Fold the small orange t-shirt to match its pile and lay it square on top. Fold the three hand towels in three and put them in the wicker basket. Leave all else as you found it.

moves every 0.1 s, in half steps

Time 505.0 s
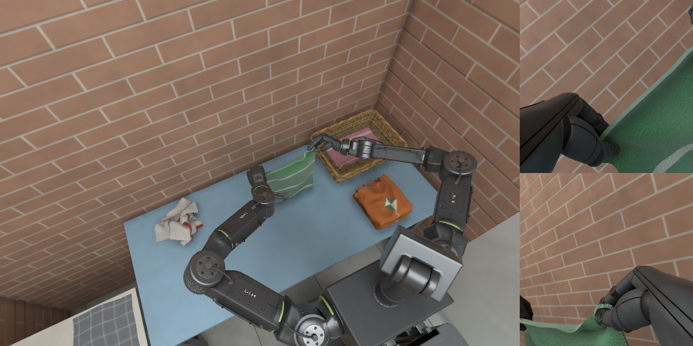C558 R529737419412539473459464584000t511535605i518542605m504543606r489538603l477540592e642716379 L480743396490586549517550415000t512471605i518461605m506458607r490462602l476460592e447694296

R532572423482498491500 L534570427476504496500e491508486
R532572423481498489500 L534570427473504495500
R532572423481498487500 L535570428471504496500e489516492
R531572424480498485500 L533570429469504495500
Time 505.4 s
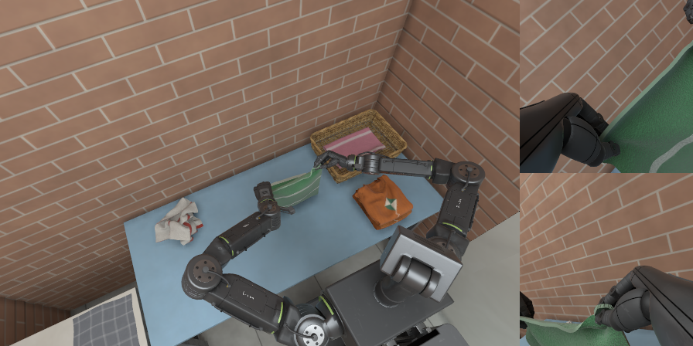C558 R535749406415542468456476587000t511535605i518542605m504543607r489538603l477540592e650724374 L486755384493593536517537408000t512471605i518461605m506458607r490462602l476460592e445696293

R531572424479498483500 L533572429469504495500
R528574423479498483500 L533572429468504493500
R531574424476498482500 L531572430468504493500
R531574424476498482500 L532572432467504496500e494524507
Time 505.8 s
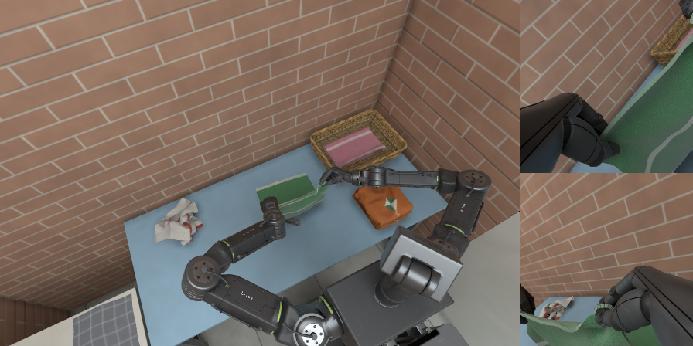C558 R541761394419545462454492589000t511535605i518542605m504543607r489539603l477540592e656730369 L491767372498598518516519403000t512471605i518461605m506458607r490462602l476460592e444700293

R529572425475496481500 L532572432467504496500
R527574426476494478500 L531572435467502496500
R528574427474494477500 L531574435466504494500
R529574429474494477500 L528574438466504494500
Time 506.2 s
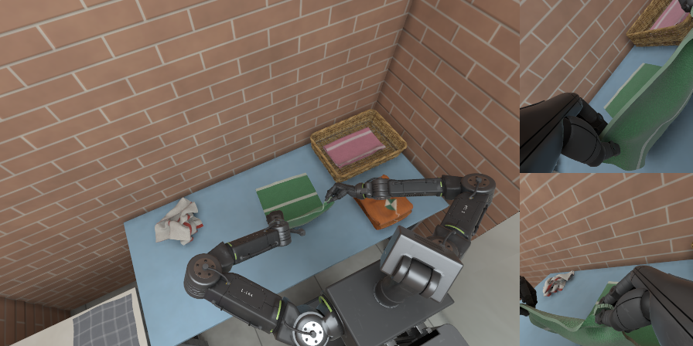C558 R546773382426548454453511587000t511535605i518542605m504543607r489539603l477540592e660731366 L497780360500600499514499401000t512471605i518461605m506458607r490462602l476460592e443705296

R526570433474494477500 L528570443467504496500
R525564440476494478500 L525564449470504497500e503532521
R519552451483496482500 L520552458477502498500e501532515
R513540463487496486500 L515540466483502497500
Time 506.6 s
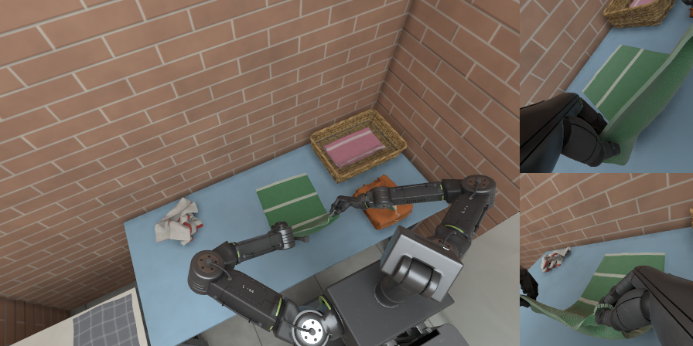C558 R551784373433550445453528584000t511535605i518542605m504544607r489539603l477540592e661731365 L501790351502598483512483402000t512471605i518461605m506458607r490462602l476460592e444710300

R508524474 L508524479490502498500
R504512485496498495500
hold
L501502497
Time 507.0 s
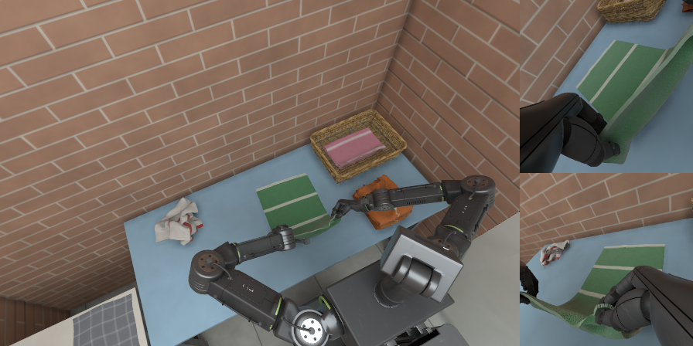C558 R551786370435550443452531582000t511535605i518542605m504544607r489539603l477540592e661732365 L501792349503598480511479403000t512471605i518461605m506458607r490462602l476460592e444712300

R499502498
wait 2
R501514497499500498500 L502516499497498499500
R503528496497500495500 L504530503496498500500
R505546497496502491500 L504548509491496500500
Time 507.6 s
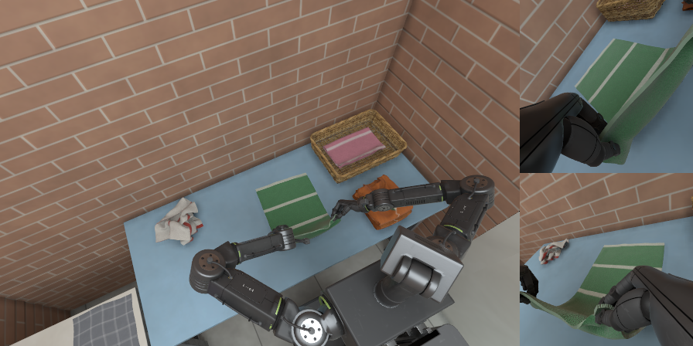C558 R552787370435550443453532582000t511535605i518542605m504544607r489539603l477540592e660732365 L502794350503598478512478403000t512471605i518461605m506458607r490462602l476460592e444713302

R508556498496502486500 L505556515489494501500
R506558504496500486500 L503558521488494499500
R503554512496498486500 L500552524490494498500
R495548527497498488500e465498530 L497544532490496498500e522514534
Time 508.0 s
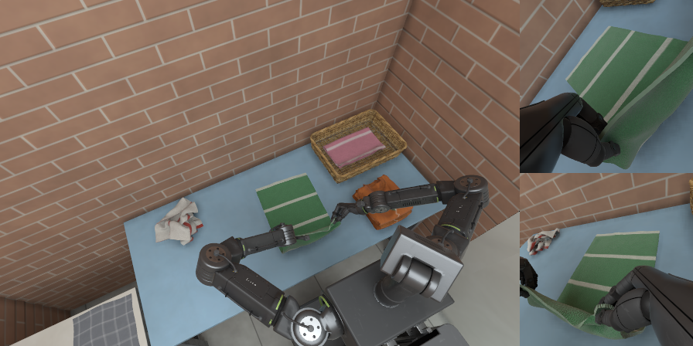C558 R553797371439553441455538581000t511535605i518542605m504544607r489539603l477540592e658735367 L502803353504596472515472405000t512471605i518461605m506458607r490462602l476460592e447718308

R489542543499498487500 L492540539490496498500e522508534
R481538558499496487500 L487536548490496498500
R478536566499496487500 L484534552490496498500
R478536566499496487500 L484532552490496498500
